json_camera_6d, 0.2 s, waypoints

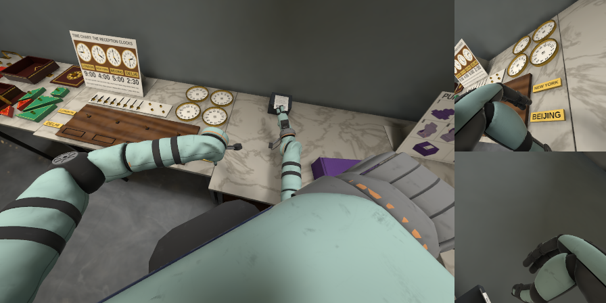R 250 -184 736, 10 -57 82, -24 -81 -53, 27, tips 12 19 105, 18 59 105, 3 59 105. L -63 9 590, 2 58 81, 41 74 -54, 78, tips 13 6 104, 18 -84 106, 3 -85 105. Base. Head -26 57. Camera 664, 1 -52 -86
{"right": {"position": [0.250, -0.184, 0.736], "rotation": [-0.967, 0.142, 0.212, -0.236, -0.812, -0.534], "gripper": 0.027, "thumb": [0.012, 0.019, 0.105], "index": [0.018, 0.059, 0.105], "middle": [0.003, 0.059, 0.105]}, "left": {"position": [-0.063, 0.009, 0.590], "rotation": [0.913, -0.343, 0.219, 0.406, 0.738, -0.539], "gripper": 0.078, "thumb": [0.013, 0.006, 0.104], "index": [0.018, -0.084, 0.106], "middle": [0.003, -0.085, 0.105]}, "base": [0.000, 0.000, 0.000], "head": [-0.458, 0.995]}

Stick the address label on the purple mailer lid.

{"right": {"position": [0.273, -0.193, 0.778], "rotation": [-0.983, -0.105, 0.149, 0.027, -0.891, -0.454], "gripper": 0.027, "thumb": [0.013, 0.019, 0.105], "index": [0.018, 0.059, 0.105], "middle": [0.003, 0.059, 0.105]}, "left": {"position": [-0.063, 0.009, 0.590], "rotation": [0.914, -0.343, 0.219, 0.406, 0.737, -0.540], "gripper": 0.078, "thumb": [0.012, 0.006, 0.105], "index": [0.018, -0.085, 0.106], "middle": [0.003, -0.085, 0.105]}, "base": [0.000, 0.000, 0.000], "head": [-0.457, 0.994]}
